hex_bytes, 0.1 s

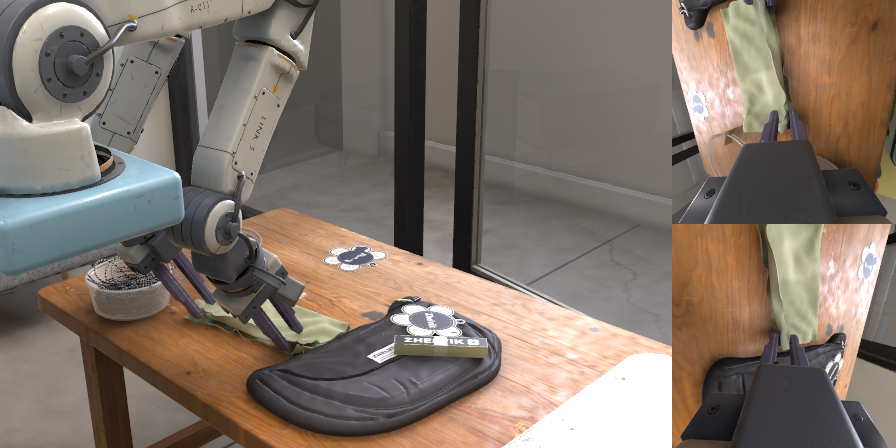R -74 537 993, 31 82 48, 63 -56 55, 16. L -197 539 1088, 45 87 20, -61 47 -64, 16. Camera 1018, -1 36 93, 100 2 0

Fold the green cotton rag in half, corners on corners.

7EF8387B687A7D67F7CBA7E97DA7A47CB7E2806CD8
